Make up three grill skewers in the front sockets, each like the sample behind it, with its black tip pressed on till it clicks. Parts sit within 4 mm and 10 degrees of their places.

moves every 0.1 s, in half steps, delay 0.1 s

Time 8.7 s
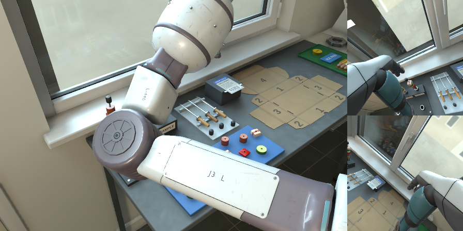C539 R635583517500600500426500568085t521486652i522629653m508554594e723612466 L517596456500600501574501432119t522514652i530370654m506370654e479601356

hold
R484514495503494502500t500502501i500491502 L485500484500506500500e483488473
R463530490505488506500t500506501i500487502 L469500465500512500500e461472435
R441546482507482507500t500509501i500486501 L448500443500518500500e445456396
R429556478509478509500t500511501i500489500 L434500425500522500500e442448369
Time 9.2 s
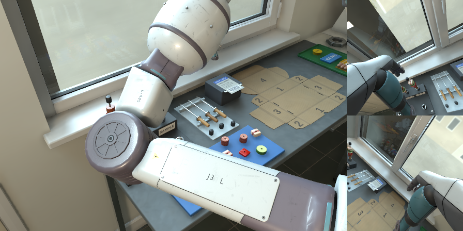C539 R631586517497600502424497564079t521488652i522621654m508554594e722615466 L514597452499600500571501429119t522514652i530370654m506370654e475598350

R423564477510474507500t500511501i500490500 L427502417501524498500e449476362
R420566477510474507500i500490497 L428504418501524498500e461510370
R419568479510474507500t500504499i501489492 L430508420500526497500e473526384
R421568480510474507500t500506499i502490486 L429512421500526497500e480530384
R422566478509474504500t500509499i502491484 L429512421500524497500e486528383
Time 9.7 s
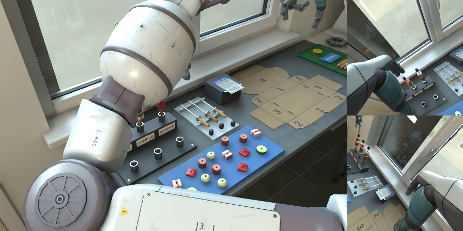C539 R608605511489599510410486542053t522503654i523599648m508554594e718629464 L494598429499600501551501414119t522514652i530370654m506370654e462596310

R420564477509474501500t500509498i502492490 L430514420500524500500e493524386
R420564477507474500500t500509492i501491496 L430516420500526500500e501534397
R419566479506476499500t502510484i501490499 L430518422500526497500e505536405
R418568480505476496500t502510483i501494500 L430522422500524497500e509528403
R418568480505474494500t501510488i500496500 L429522424500524500500e513516403
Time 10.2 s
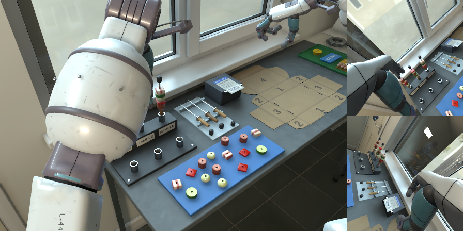C539 R588621505487598514404484521031t523518645i525585636m508554594e713631467 L477602410500600501531501405119t522514652i530370654m506370654e461603286

R418566477501474491500t500510495i500498500 L430522422500524500500
R418566477500476490500t500509499e414546524 L431524421498524499500
R419566479498476489500 L430524422498524499500
R418566480497474488500 L431522425500526500500
R418566480493474485500 L432522424500526500500
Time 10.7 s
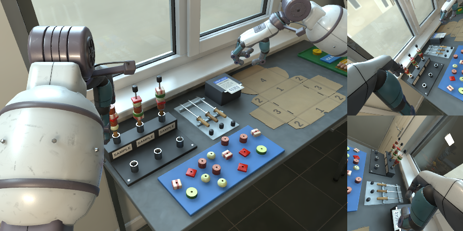C539 R566640500493599513400493497015t524533634i526581635m508554593e693640473 L457608388500600501508501400119t522514652i530370654m506370654e466607262

R416566479493476483500t500501500 L433524425498524499500e518498448
R416566479493476483500 L440520432498520499500e514494461
R418566480490474483500t500497499 L449516444500518500500e511498471
R419568479487474481500t501501498i501496498m500500498 L465514460500512500500e508498479
R418566480487476481500t501502500i500500499m500500499 L476508475499508502500
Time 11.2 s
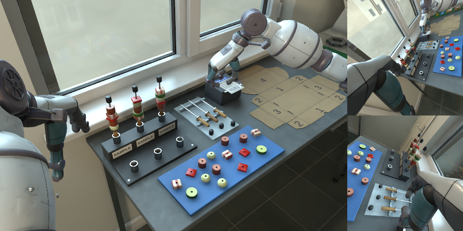C539 R544659494507600505404508473014t524534634i526581635m508554593e664648476 L441614369500600501486501401119t522514652i530370654m506370654e470607249

R418568480485476479500i500501500 L488504489
R421566480484476481500m500500501
R430558481486478482500
R442548485488480486500
R458532490491486491500 L501498498
